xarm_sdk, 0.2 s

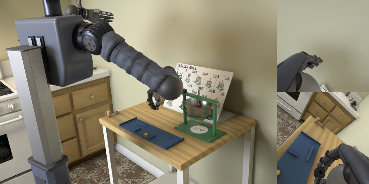R 413 -220 145, 1 1 -100, 30 95 1, 19, tips 15 28 125, 24 63 126, 7 61 126, -10 41 57, -22 42 51. L 516 116 610, 59 -79 -19, -77 -62 16, 96, tips 15 12 123, 21 -106 124, 4 -106 125, -13 -107 122, -28 -104 102. Base. Camera -670 -989 693, 74 59 -33, 60 -80 -8
right.set_servo_cartesian([413.1, -219.6, 144.7, 179.6, 0.4, 162.6])
right.set_gripper_position(168)
right.move_thumb(14.7, 27.6, 124.5)
right.move_index(23.6, 62.7, 125.6)
right.move_middle(7.0, 60.5, 125.7)
right.move_ring(-9.6, 41.4, 56.8)
right.move_little(-21.7, 41.6, 51.4)
left.set_servo_cartesian([516.3, 115.6, 610.0, 139.7, -75.8, -12.0])
left.set_gripper_position(850)
left.move_thumb(15.0, 12.0, 123.1)
left.move_index(21.1, -105.7, 124.2)
left.move_middle(4.0, -106.2, 125.3)
left.move_ring(-12.6, -106.9, 121.5)
left.move_little(-28.2, -104.4, 102.2)
base.move(0.0, 0.0, 0.0)

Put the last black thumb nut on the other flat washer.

right.set_servo_cartesian([426.1, -265.4, 166.5, 179.7, 0.3, 162.6])
right.set_gripper_position(37)
right.move_thumb(16.1, 45.0, 119.6)
right.move_index(22.1, 54.0, 123.1)
right.move_middle(6.3, 51.5, 121.7)
right.move_ring(-10.1, 41.8, 56.4)
right.move_little(-21.4, 41.7, 51.3)
left.set_servo_cartesian([516.2, 115.4, 610.1, 139.7, -75.8, -12.0])
